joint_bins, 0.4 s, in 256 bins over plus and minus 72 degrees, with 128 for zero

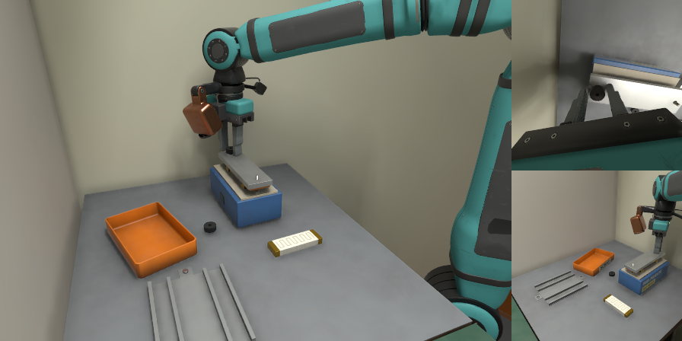R joints 14 -4 107 0 77 -69, 592 -136 113, 0 0 -100, -81 58 0, 36. Camera 436 609 402, 12 -90 -42, -99 -13 0

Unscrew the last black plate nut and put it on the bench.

128 128 128 128 128 210 82
